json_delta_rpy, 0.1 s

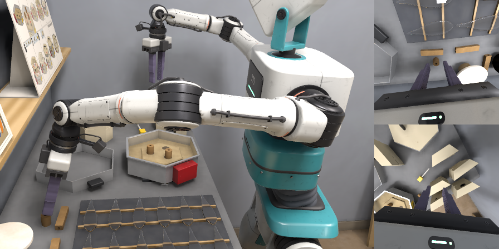R 449 -462 1079, -1 0 -100, -57 -82 0, 38. L 659 195 925, 25 5 -97, -22 98 0, 44. Base. Camera 342 937 1493, -2 -92 -40, -100 -1 7

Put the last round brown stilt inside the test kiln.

{"left": {"position": {"x": 0.5, "y": 0.0, "z": -1.5}}}
